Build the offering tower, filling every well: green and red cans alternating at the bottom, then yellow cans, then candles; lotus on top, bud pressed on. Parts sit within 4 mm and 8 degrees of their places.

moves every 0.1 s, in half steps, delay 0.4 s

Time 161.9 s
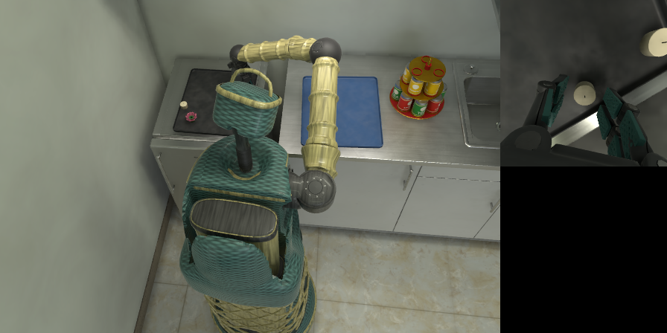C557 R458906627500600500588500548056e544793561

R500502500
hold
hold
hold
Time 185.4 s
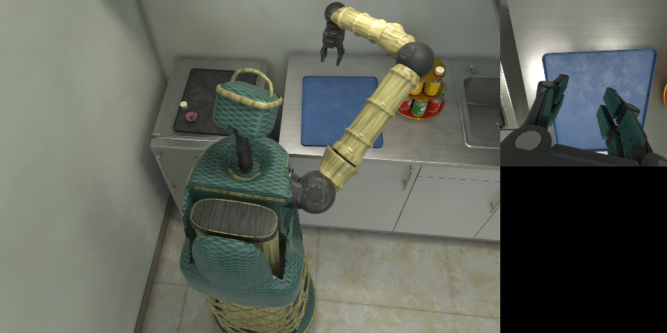C557 R556853618501600500591499458056e607761513

R393522504500504500500e437496544
R392522503501504502500e436500542
R392520503501504502500e434500541
R393522504500504500500e429502541
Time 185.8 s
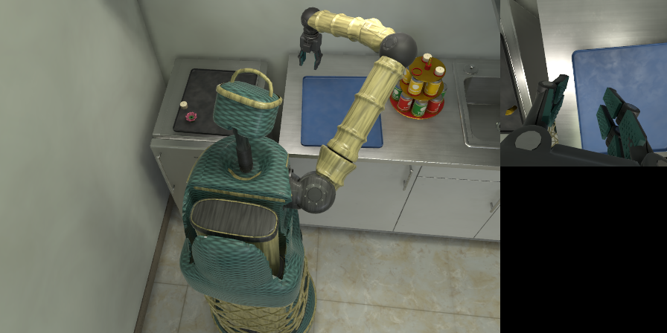C557 R533857619500600500589500455056e595759522

R393522504500506500500e426504541
R393522504e425506539
R392522503501504502500e424508537
R393522504501504502500e423510534
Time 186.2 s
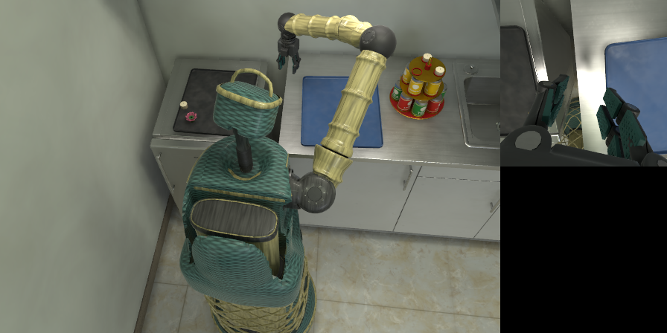C557 R512862620500600500588500453056e580758532

R393522504501504502500e420514533
R390522503501504502500e419516531
R392522503501504502500e418518529
R395522503502504499500e416520526
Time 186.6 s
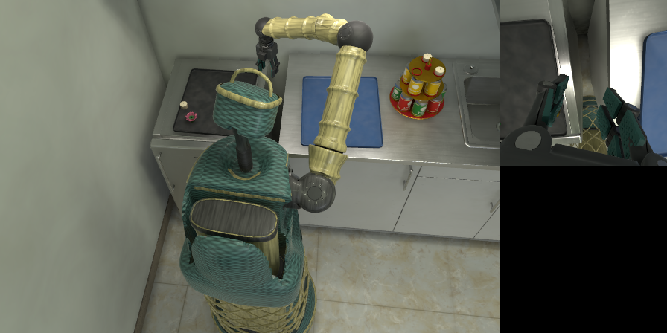C557 R486867621500600500586500449056e564759541

R393522504502504499500e413524525
R390522503501504502500e414526522
R392522503501504502500e414528518
R395522503501504502500e413532516
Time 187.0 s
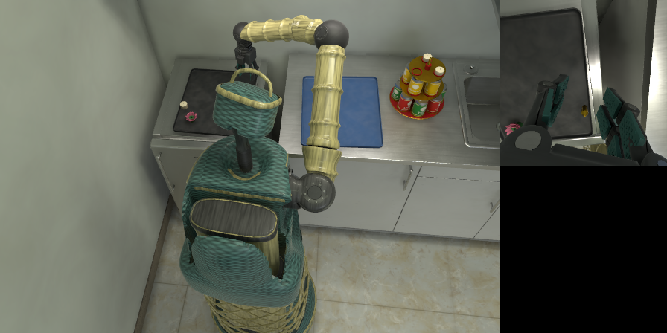C557 R463872622500600499584500446056e546763548

R395524503501504502500e412536514
R395528503e411540512
R399538503502502499500e413548512
R415552503
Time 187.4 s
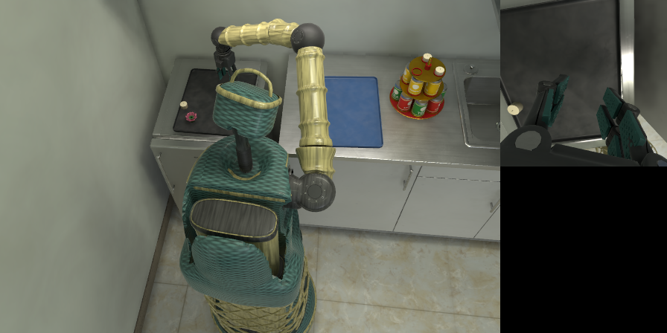C557 R442877623500600499583500444056e526769553

R435566502
R464568501e480564518
R487560501e507560521
R502536504
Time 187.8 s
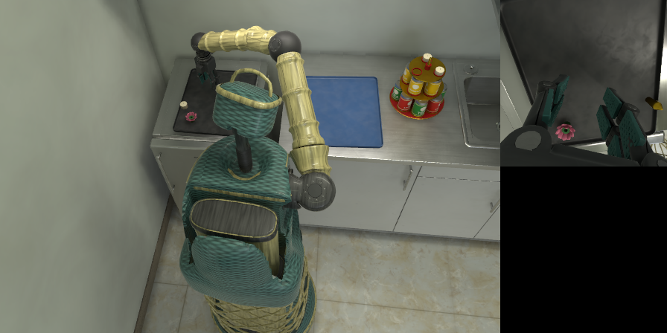C557 R417884624501600499581499442056e507778556

hold
R499500498
hold
hold
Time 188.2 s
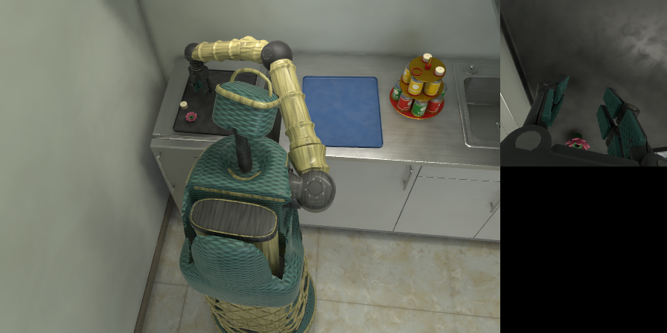C557 R410898624500600499581499442056e500791559

hold
R501500497
R504500498
hold
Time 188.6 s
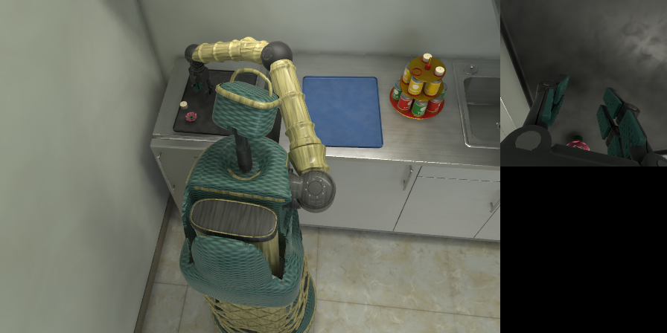C557 R410898624500600500582500442056e500792560

hold
hold
B500500501
B500500511
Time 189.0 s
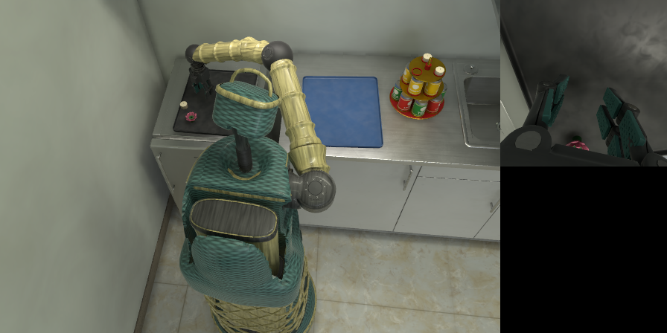C557 R411898624500600500581500442056e500792560

B500500528
R495500498 B500500542
R492500498 B500500545
B500500537
B500500519
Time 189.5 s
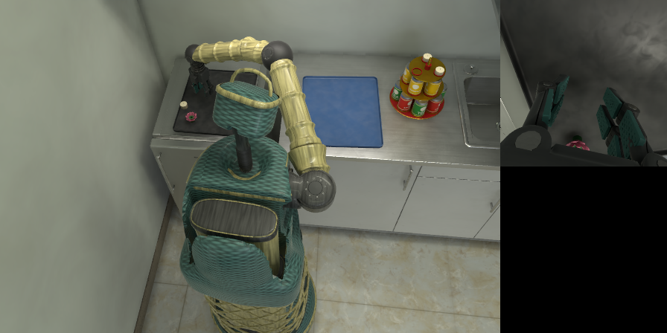C557 R409898623500600500582500443056e499792560

R505498502
R506500503
R503500501
hold
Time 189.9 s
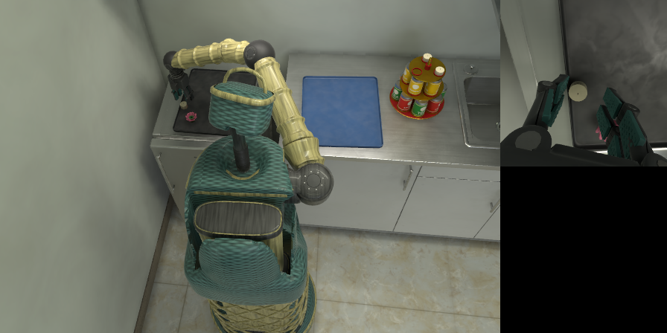C557 R385899614500600500588500453056e483792563

hold
hold
R500514500
R499528498
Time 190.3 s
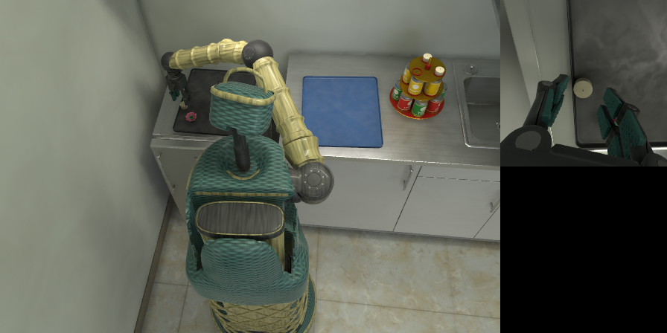C557 R384899614500600500589500454056e482792563

R499536498
R500534500
R502524499
R502514499500500500460
